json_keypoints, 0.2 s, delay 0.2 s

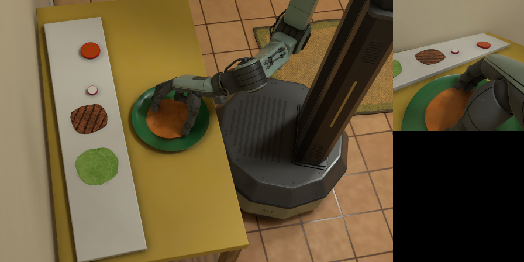R 396 397 33, 30 45 -84, 87 -50 5, 90, tips 20 1 150, 30 105 151, 9 114 150, -14 51 69. Camera 293 1211 1423, 2 -49 -87, -98 -17 8
{"arm": {"points": [359.2, 343.3, 133.8, 348.1, 424.4, 30.3, 443.3, 370.1, 35.7], "thumb": [20.0, 0.6, 150.5], "index": [30.1, 105.2, 150.6], "middle": [8.7, 113.6, 149.8], "ring": [-14.1, 51.2, 69.0]}}

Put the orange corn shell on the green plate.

{"arm": {"points": [359.4, 343.1, 134.0, 344.6, 426.1, 30.4, 446.4, 368.1, 35.8], "thumb": [19.8, -5.8, 149.5], "index": [30.1, 113.4, 151.6], "middle": [8.3, 119.5, 150.6], "ring": [-13.1, 50.1, 73.9]}}
